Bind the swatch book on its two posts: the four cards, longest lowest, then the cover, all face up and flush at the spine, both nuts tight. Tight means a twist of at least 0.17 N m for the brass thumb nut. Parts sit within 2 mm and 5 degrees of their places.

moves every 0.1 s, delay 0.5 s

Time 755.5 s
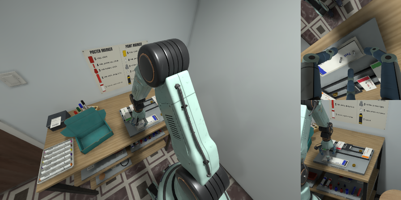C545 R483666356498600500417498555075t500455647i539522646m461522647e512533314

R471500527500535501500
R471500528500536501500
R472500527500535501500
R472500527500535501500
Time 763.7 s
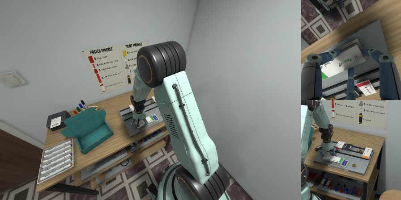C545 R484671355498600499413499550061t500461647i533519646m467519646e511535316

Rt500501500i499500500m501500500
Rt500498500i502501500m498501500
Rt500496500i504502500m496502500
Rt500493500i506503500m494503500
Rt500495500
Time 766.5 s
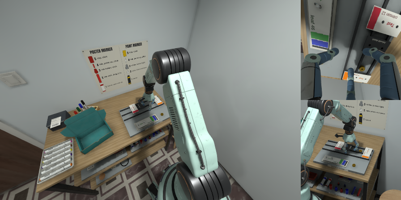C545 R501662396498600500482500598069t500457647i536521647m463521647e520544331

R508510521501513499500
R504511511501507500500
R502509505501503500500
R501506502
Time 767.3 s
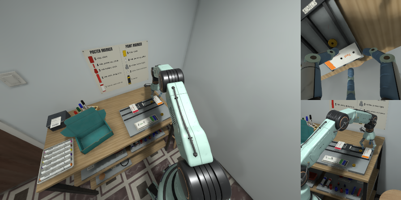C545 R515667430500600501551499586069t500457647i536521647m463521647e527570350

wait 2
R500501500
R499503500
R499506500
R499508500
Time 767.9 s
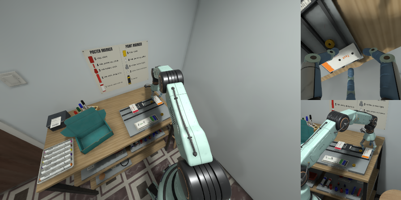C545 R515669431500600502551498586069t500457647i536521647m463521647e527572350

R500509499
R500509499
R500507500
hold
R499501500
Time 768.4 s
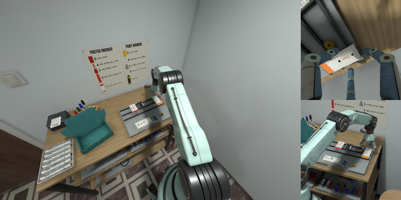C545 R515670431500600502551498586069t500457647i536521647m463521647e527572351

hold
R500500500
hold
Rt500506500i495497500m505497500
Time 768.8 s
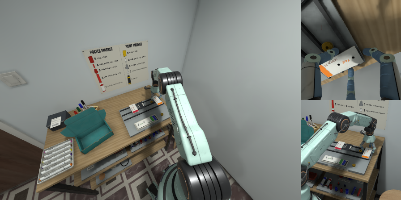C545 R515674431500600502551499586069t500457647i536521647m463521647e527574351

Rt500512500i490494500m511494500
Rt500513500i490494500m511494500
Rt500502499i499499499m502498499
Rt500503498i499499499m504494498
hold
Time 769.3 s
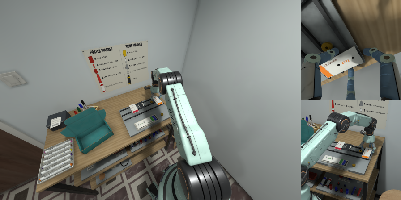C545 R515674431500600502551498586069t500458647i536521647m463521647e527574351

Rm504494498
hold
hold
R500499500
R500497500
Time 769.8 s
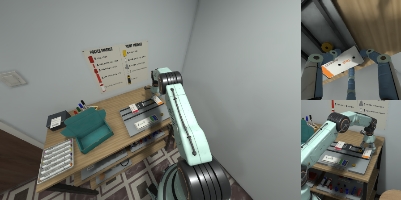C545 R515674431500600502551498586057t500463647i529517646m468520647e527574351

R500493500
R500489499
R499485496500498500500
R496483491500495500500i499500499m503494499
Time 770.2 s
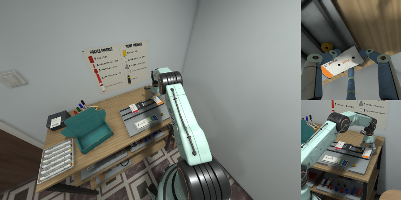C545 R515674431500600502551498586057t500463647i529517646m468520646e527574351

R492483483500490500500
R489485474499485500500
R486490464499479500500
R482494457500475500500
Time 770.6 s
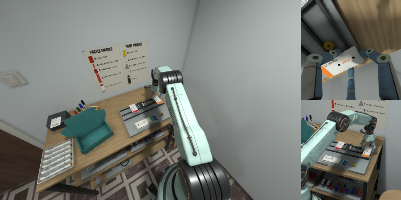C545 R515670430500600502551498586057t500463647i529517646m468520646e527572351

R479497451500471500500
R479499449499470500500
R478500447499469500500
R478500446499469500500
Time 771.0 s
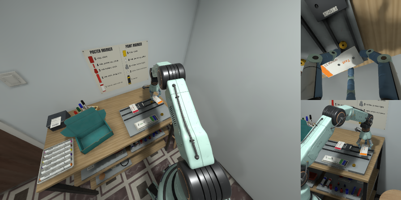C545 R511663422500600502535499594057t500462647i528517645m467519647e526562345

R478499446499469500500
R478499447499469500500
R478500448499469500500
R479501449499470500500i501500501
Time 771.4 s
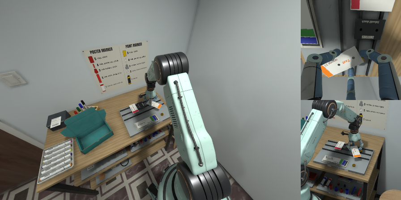C545 R502662400499600502492498600057t500462647i528517645m467519647e521547334

R481502455499474500500
R484504463499479500500i499499500
R488506472499484500500
R492507482499489500500
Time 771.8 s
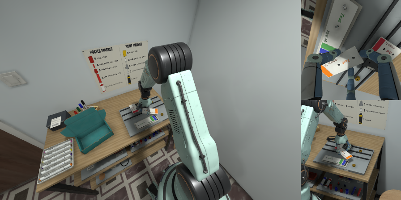C545 R493662377498600501447498585057t500462647i528517645m467519647e517537322

R496507490500494500500
R499506496500498500500i500501500
R499504499
hold
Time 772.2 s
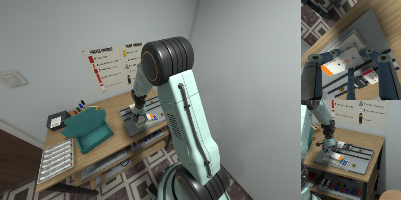C545 R485663359498600500420499560057t500462647i529517646m467519647e514532313

R500501500i499499500
hold
hold
hold
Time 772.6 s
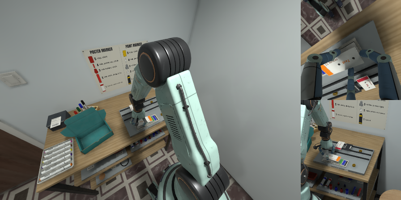C545 R484666355498600499415499553057t500462647i529517646m467519647e512532312

hold
R500500500500499499500
hold
R499500500501499498500
R499500500502499497500
R499500500502499496500
R499501500502499496500
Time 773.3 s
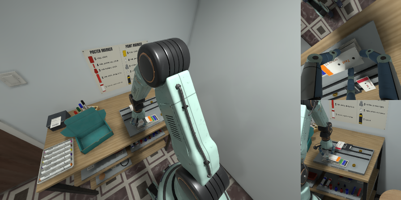C545 R484666355499600499415499553057t500462647i528517646m467519647e512532313

R499501500502499497500
hold
hold
hold
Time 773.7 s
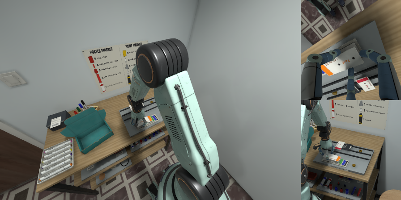C545 R483667355502600501415501552057t500462647i528517646m467519647e511532312

hold
hold
hold
hold
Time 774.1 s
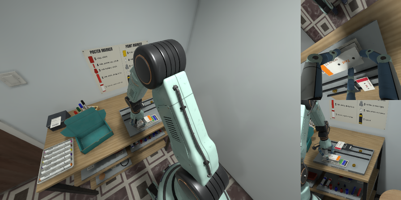C545 R483667355506600503414503551057t500462647i528517646m467519647e509533312

R500501499
R500502499
R500503500i500501500
R500505500
R500506500
R500507500i500499500
R500507500
R500506500
hold
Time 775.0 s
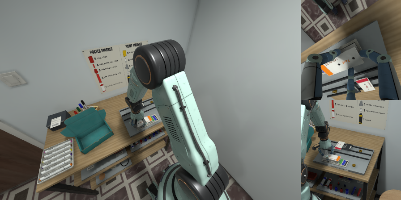C545 R483668354506600503414503551057t500462647i528517646m467519647e509533312

R500501500
hold
hold
Rt500502500m502497500
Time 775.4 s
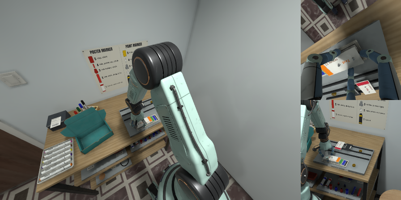C545 R483670354506600503414503551057t500462647i529517646m467519647e508535314

Rt500499500m501500500
Rt500498500i502501500m498501500
Rt500496500i504502500m496502500
Rt500493500i509506501m493504500
Ri509505501m495503500
Rt500497500m497501500
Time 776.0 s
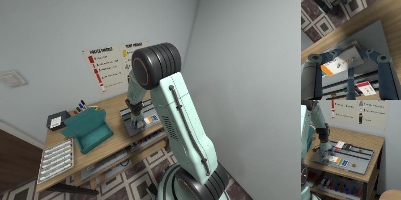C545 R483671354506600503414503551057t500462647i529517646m467519647e508535314

hold
hold
hold
R500499500t500504499i495497499m505498499
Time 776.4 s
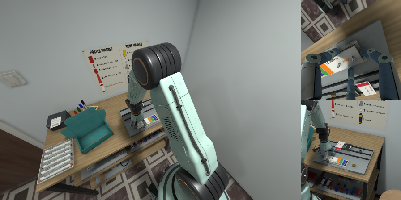C545 R483671354506600503414503551066t500458647i533519646m463522647e508535314

R500498500t500513497i484491496m516491496
R500494500t500506499i493496499m507496499
R499489502500502500500t500498501i504502501m497501501
R498486505500505500500i508505502
R496485510499509500500m495503501
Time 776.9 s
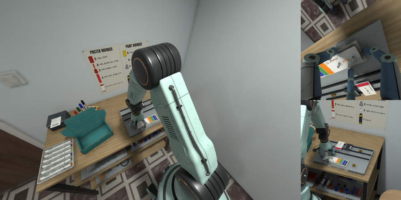C545 R483671354506600503414503551075t500455647i539522647m460523647e508535314

R493487517499516501500
R491490523500522501500
R489494528500527501500
R487497533500532502500
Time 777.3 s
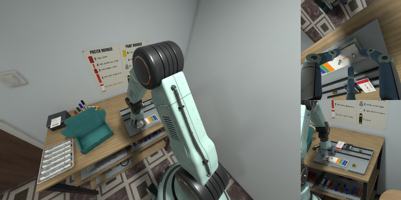C545 R483668355506600503415503553062t500460646i533519646m466519646e509534313

R486500535500534502500
R486500536501535502500
R486500536501535502500
R486500535501534502500
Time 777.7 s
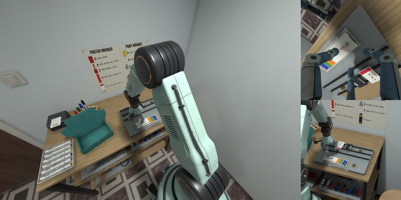C545 R480663363505600501432503574068t500458647i536521647m464521647e509534314

R486501534501534501500
R487501534502533501500
R488504530502530501500
R490506525501525501500
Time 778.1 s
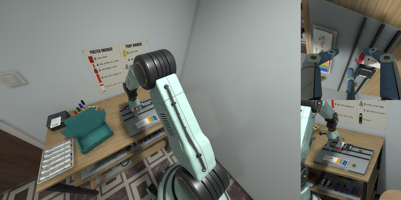C545 R473662378503600499478502597068t500458647i536521647m464521647e507541322

R493509519501518501500
R495511513501512501500
R497510506501506500500
R499509502501502500500
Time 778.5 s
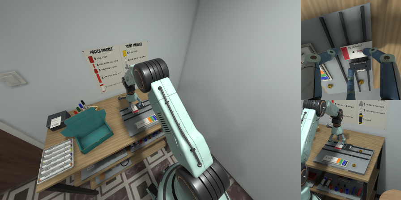C545 R468663393501600499527500596068t500458647i536521647m464521647e504551329

R500506500
R500503500
hold
hold
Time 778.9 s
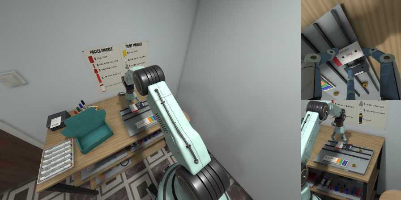C545 R465667400500600500550500586068t500458647i536521647m464521647e502560335

R500500500
hold
hold
R500501500
R500502500
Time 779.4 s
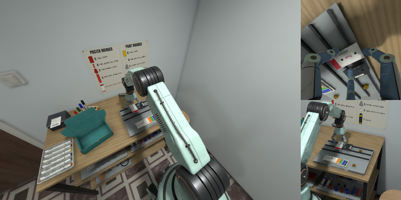C545 R464669401500600501551499586068t500458647i536521647m464521647e502561335

R500505501500501500500
R501507501
R501509500
R500508500
R500506500
R500503500
hold
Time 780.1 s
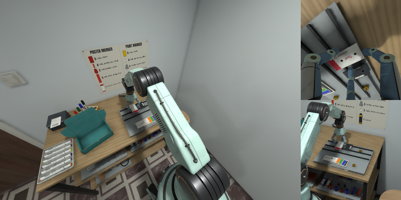C545 R464671401500600501551499586068t500458647i536521647m464521647e502562336

hold
Rt500505500i496497500m504498500
hold
Rt500505500i496497500m504498500
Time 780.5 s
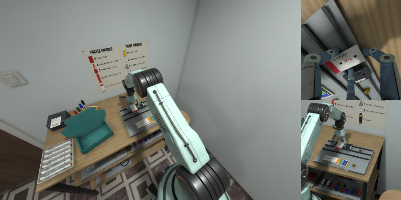C545 R465674401500600501551499586068t500458647i536521647m464521647e501564337

Rt500501500i499499500m501499500
Rt500504499i495497499m505497499
hold
Rt500505499i494497499m506496499
hold
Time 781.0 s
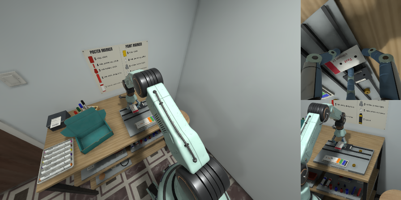C545 R465674401500600501551499586062t500461647i534519647m466520647e501564337

Ri495498499
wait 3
R500498500
R500493500
R500488499500499500500
R502484497500497500500
R503482493500493500500
R506483487500487500500
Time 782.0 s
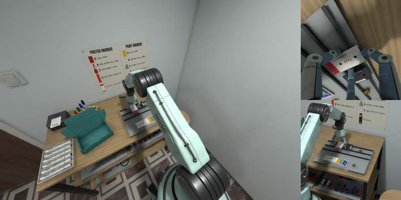C545 R465674401500600501551499586060t500462647i532519647m467520647e501564337

R508486481500481500500
R511491475500475500500
R513495469499470499500
R515497466499467499500
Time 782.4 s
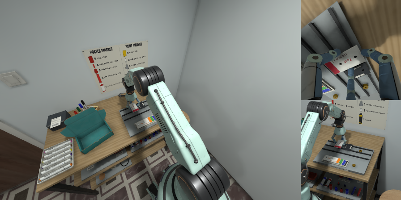C545 R465668400500600501548499587060t500462647i532519647m467520647e502560335

R515499465500465500500
R515500464500464500500
R515500464499465499500
R515500464499465499500i496497499m505495499
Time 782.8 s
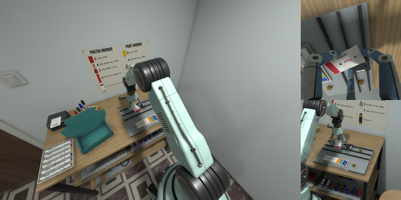C545 R469663391500600501518499598060t500462647i532519647m467520647e505551329

R515500465499465500500
R514502468499469500500
R512504473499473499500
R509506480500480499500
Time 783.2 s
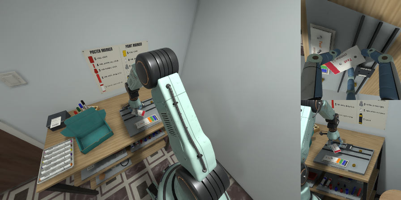C545 R476662375499600501466499594060t500462647i532519647m467520647e508540321

R506507486500486500500
R503507492499492500500
R501506497
R500504500500499500500
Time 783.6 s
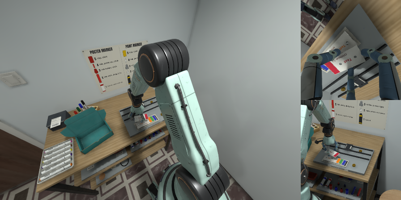C545 R482663361499600500426499567060t500462647i532519647m466519647e512533314

R500502500
hold
hold
hold
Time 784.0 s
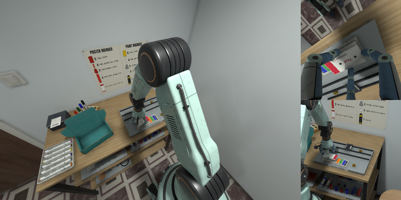C545 R484666355499600499415500552060t500462647i532519647m466519647e512532312

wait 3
R500501500500499500500
R500503500
R500504500
R500505500
R500506500
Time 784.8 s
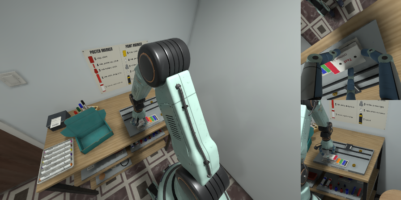C545 R484666355499600500415500552060t500462647i532519647m466519647e512532313

R500507500
R500507500
R500506500
R500504500501500500500
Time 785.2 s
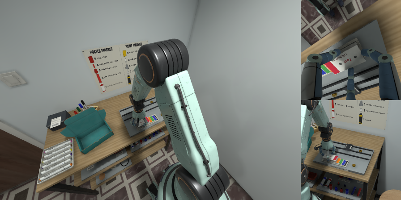C545 R484668355499600500414500551060t500462647i532519647m466519647e511533314

hold
hold
hold
Rt500502499i498499499m503498499
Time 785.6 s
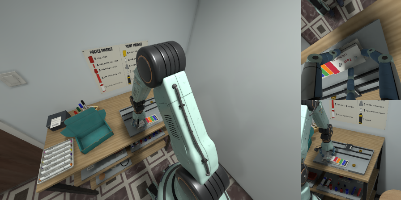C545 R484671355499600500414500551060t500462647i532519647m466519647e510534315

Rt500499500i499500500m501500500
Rt500498500i502501500m498501500
Rt500496500i504502500m496502500
Rt500493500i507504500m493504500
Rm495503500
Rt500497500m498502500
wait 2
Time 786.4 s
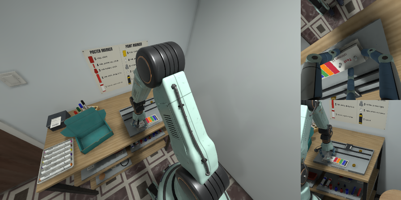C545 R484671355499600500414499551062t500460647i533519646m466520647e510535315

hold
R500499500
R500497500
R500493501
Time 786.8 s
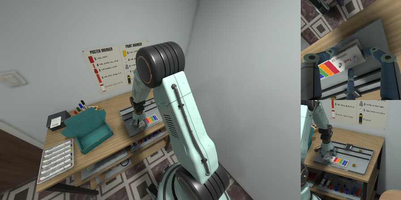C545 R484671355499600500414499551076t500454647i539523646m461523647e510535315

R500490502500501500500
R500487506500505500500
R500485511500510500500
R499487519500516500500
R499490526500522500500
R498494533500528500500
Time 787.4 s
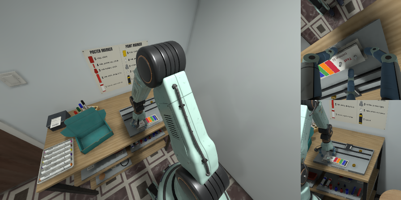C545 R484670355499600500414499551076t500454647i539523646m461523647e511534315

R498497538500532500500
R498499541500534500500
R498500540500534500500
R498500541500535500500
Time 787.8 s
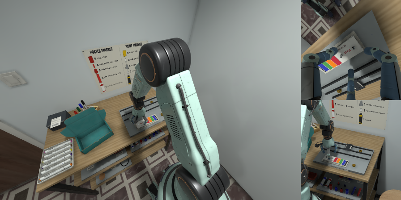C545 R484664360499600501422499563076t500454647i539523646m461523647e512532314

R498500541500535500500
R498501540500534500500
R498502539501533500500
R498504535501530500500
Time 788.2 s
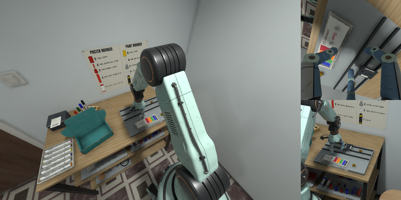C545 R483662376500600500458500591076t500454647i539523646m461523647e512538321

R499506529501525500500
R499509521501518500500
R499511514501512500500
R499511508500507500500
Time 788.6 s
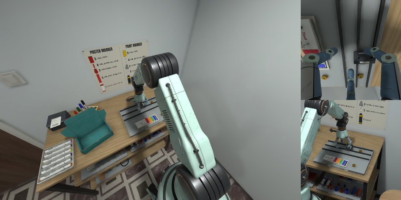C545 R482662394501600499510501600076t500454647i539523646m461523647e511547330

R500509503
R500506501
hold
hold
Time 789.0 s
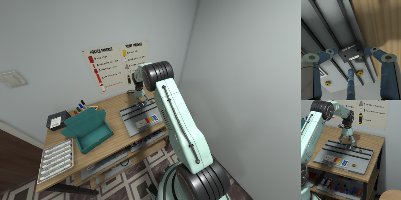C545 R482665406501600500546500589076t500454647i539523646m461523647e510557337

R500500499
hold
R500500500
hold
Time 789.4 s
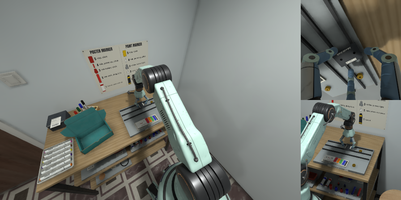C545 R482669409501600499551500586076t500454647i539523646m461523647e510561340

hold
R500501500
R500502500
R500505500
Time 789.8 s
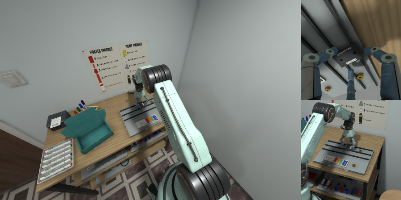C545 R482669408501600500551500586076t500454647i540523646m461523647e510561340

R500507500
R500508500500499500500
R500508500
R500506500
R500503499
R500501500
